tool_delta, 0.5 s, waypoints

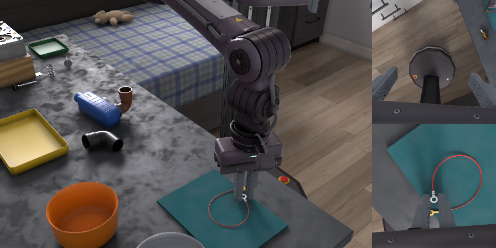R 110 541 566, 0 100 0, -98 0 -22, 11. L 293 237 745, 0 100 0, -99 0 -10, 110. Camera 564, 0 56 83, 100 0 0

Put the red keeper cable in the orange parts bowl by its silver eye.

R472474308496509527496 L500500500500500500500
